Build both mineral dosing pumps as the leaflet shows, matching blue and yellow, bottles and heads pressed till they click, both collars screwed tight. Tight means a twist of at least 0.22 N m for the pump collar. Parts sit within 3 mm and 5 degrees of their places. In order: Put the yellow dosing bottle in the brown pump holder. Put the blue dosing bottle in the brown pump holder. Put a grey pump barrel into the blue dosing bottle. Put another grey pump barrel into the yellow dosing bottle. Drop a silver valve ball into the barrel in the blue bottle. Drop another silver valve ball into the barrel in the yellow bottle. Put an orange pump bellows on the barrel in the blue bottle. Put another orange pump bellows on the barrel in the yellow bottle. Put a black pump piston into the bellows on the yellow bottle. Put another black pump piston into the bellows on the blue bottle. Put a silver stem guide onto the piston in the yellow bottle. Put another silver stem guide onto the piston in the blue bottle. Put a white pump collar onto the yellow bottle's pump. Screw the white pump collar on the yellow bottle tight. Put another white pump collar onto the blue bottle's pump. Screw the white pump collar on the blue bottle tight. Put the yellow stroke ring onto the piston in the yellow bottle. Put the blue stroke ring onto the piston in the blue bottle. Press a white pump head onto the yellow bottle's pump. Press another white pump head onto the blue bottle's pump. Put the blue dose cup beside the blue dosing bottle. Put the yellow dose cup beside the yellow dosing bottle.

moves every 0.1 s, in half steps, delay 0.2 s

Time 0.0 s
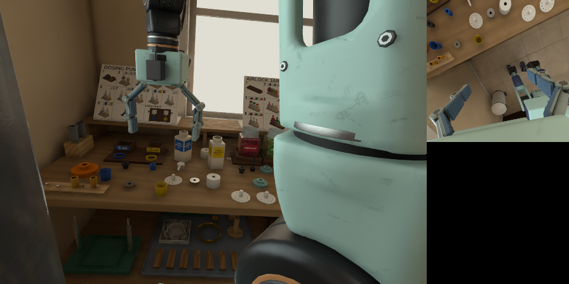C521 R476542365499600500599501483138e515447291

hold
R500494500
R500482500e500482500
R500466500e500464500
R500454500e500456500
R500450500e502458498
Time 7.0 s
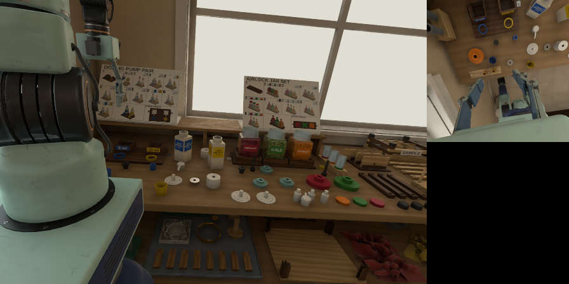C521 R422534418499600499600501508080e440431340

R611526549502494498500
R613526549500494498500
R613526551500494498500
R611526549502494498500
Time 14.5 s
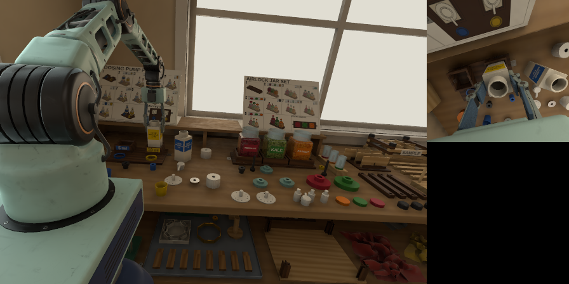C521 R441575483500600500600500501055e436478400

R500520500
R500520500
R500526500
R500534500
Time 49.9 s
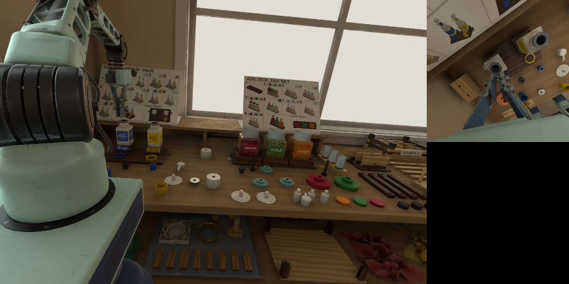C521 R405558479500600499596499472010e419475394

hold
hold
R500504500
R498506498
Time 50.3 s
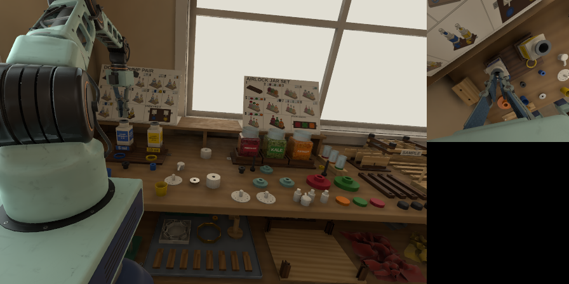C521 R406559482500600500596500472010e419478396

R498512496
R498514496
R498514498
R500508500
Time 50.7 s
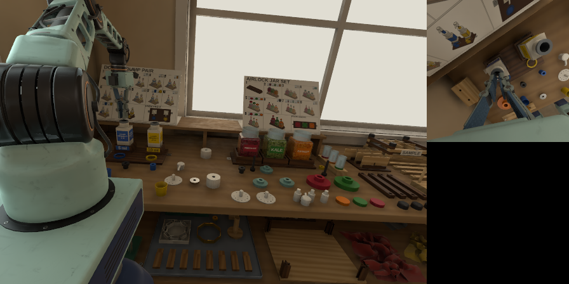C521 R406560482500600500596500472010e419478396

R500504500
hold
hold
R500500500500500502520
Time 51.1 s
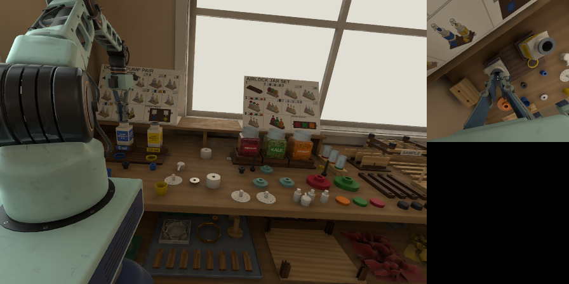C521 R405563481500600500596500472010e419478396

hold
hold
hold
hold
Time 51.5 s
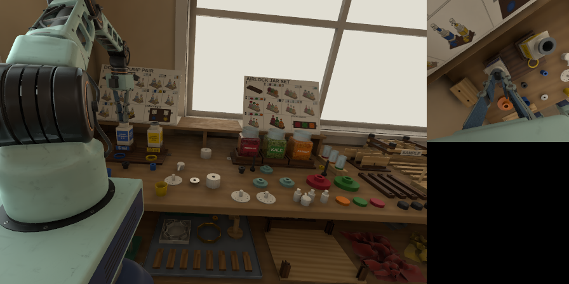C521 R406563481500600500596500472024e419478396

hold
R500498500
R498482500500492500500
R495466491500482500500
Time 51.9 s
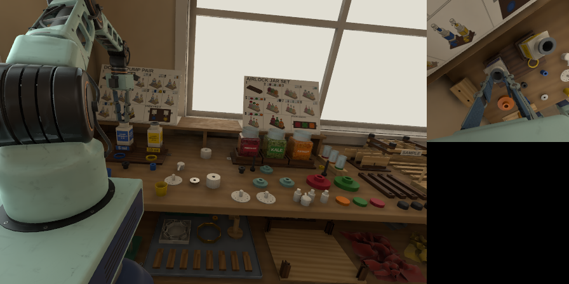C521 R405563481500600500596500472030e419478396

R483468458500470500500
R467484424500458500500
R457502402500452498500
R454520396498450498500
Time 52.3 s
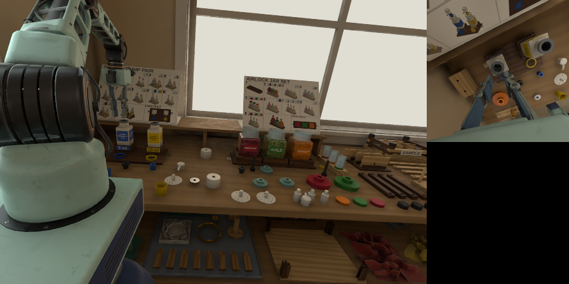C521 R403557475499600500599501489030e419472393

R455532398498450500500
R455538398498448500500
R457538400498448500500
R453538398498448500500
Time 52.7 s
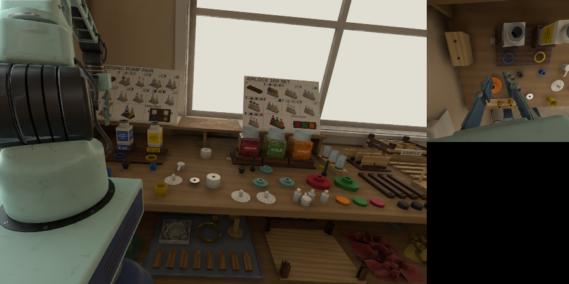C521 R393562452500600501596500528030e416456378

R455538398498450500500
R455538400498450500500
R455540400498450500500
R455540400498450500500
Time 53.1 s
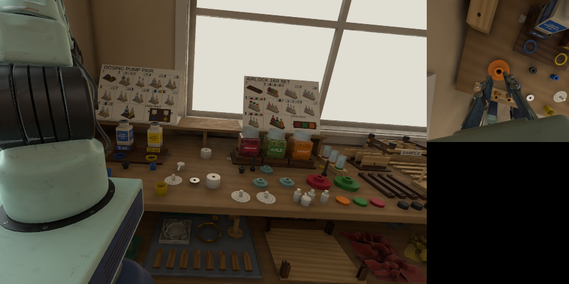C521 R383571430500600501578500563030e415449368

R457540402498450500500e481494474
R462540413498454500500e478500481
R473538440498466500500e482506496
R487532470498478502500e487510507
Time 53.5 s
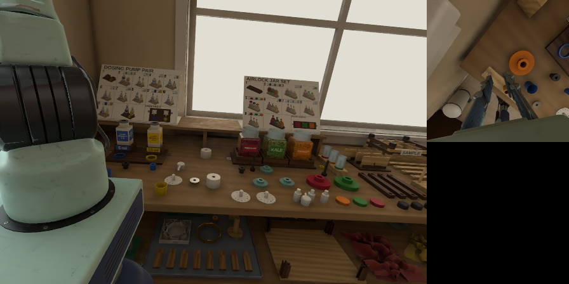C521 R374580408500600500548499587030e412446362

R497520490498490502500e493508507
R500506498e500502504
R500500500500500500500
hold
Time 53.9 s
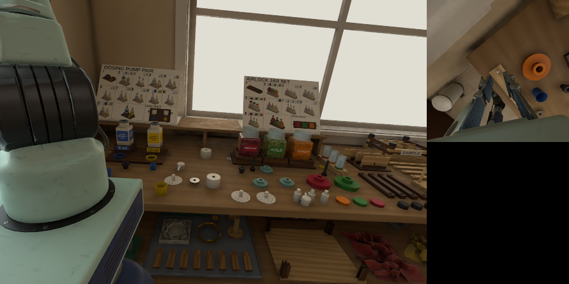C521 R372586402500600500536500593030e409448361

R500502500
R500508500
R500518500
R500532500
R500544498
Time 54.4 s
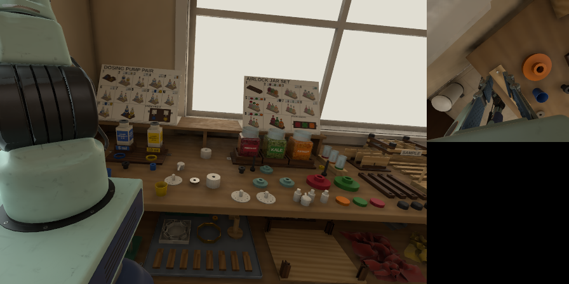C521 R372587402500600500535500594030e408448362

R500546498
R500542500
R500530500
R500520500
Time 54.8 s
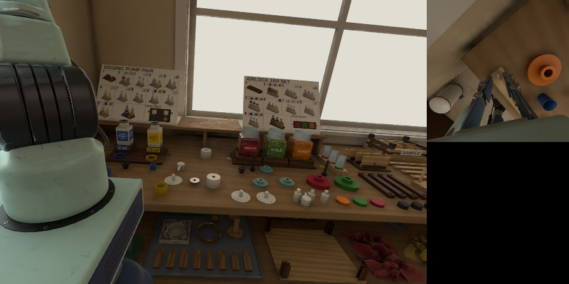C521 R371596402500600500536500593030e405453366

R500510500
hold
hold
hold
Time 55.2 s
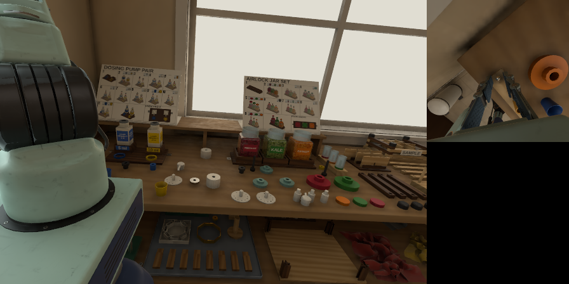C521 R371600402500600500536500593030e403456368

R500500500500500500470
hold
hold
hold
hold
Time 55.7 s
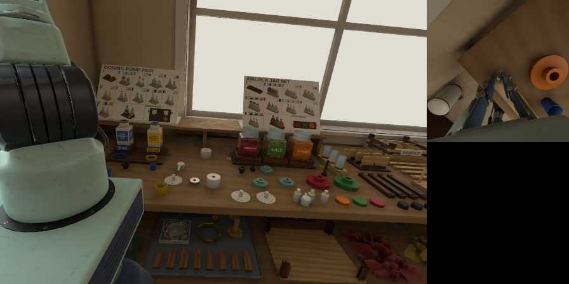C521 R371600402500600500536500593016e403456368

hold
hold
hold
R500488500
